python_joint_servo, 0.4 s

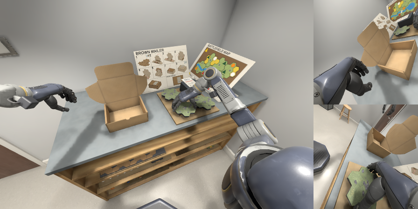R joints 59 68 -59 68 92 -97 -69, 508 -341 898, -1 -2 -100, 27 96 -2, 96, tips 15 -18 119, 21 108 123, 4 106 124, -12 105 122, -28 101 104. L joints 51 73 -51 96 73 -77 -1, 563 201 1054, 22 -14 -97, -81 53 -26, 28, tips 15 -25 124, 21 -69 125, 4 -68 125, -12 -69 121, -27 -71 109. Torso joints 511. Base. Head -19 43. Camera 112 -28 1378, 69 -24 -68, -33 -94 0
right.servo_j([1.030, 1.184, -1.032, 1.184, 1.599, -1.685, -1.210])
right.gripper.move(0.096)
right.move_thumb(0.015, -0.018, 0.119)
right.move_index(0.021, 0.108, 0.123)
right.move_middle(0.004, 0.106, 0.124)
right.move_ring(-0.012, 0.105, 0.122)
right.move_little(-0.028, 0.101, 0.104)
left.servo_j([0.893, 1.275, -0.887, 1.667, 1.276, -1.339, -0.016])
left.gripper.move(0.028)
left.move_thumb(0.015, -0.025, 0.124)
left.move_index(0.021, -0.069, 0.125)
left.move_middle(0.004, -0.068, 0.125)
left.move_ring(-0.012, -0.069, 0.121)
left.move_little(-0.027, -0.071, 0.109)
torso.move(0.511)
base.move(0.000, 0.000, 0.000)
head.move(-0.340, 0.746)

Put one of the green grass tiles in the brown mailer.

right.servo_j([1.031, 1.189, -1.026, 1.189, 1.602, -1.692, -1.202])
right.gripper.move(0.091)
right.move_thumb(0.013, -0.011, 0.121)
right.move_index(0.022, 0.099, 0.126)
right.move_middle(0.004, 0.103, 0.125)
right.move_ring(-0.012, 0.102, 0.123)
right.move_little(-0.028, 0.099, 0.106)
left.move_thumb(0.015, -0.026, 0.124)
left.move_index(0.021, -0.068, 0.125)
left.move_ring(-0.013, -0.069, 0.121)
head.move(-0.338, 0.746)
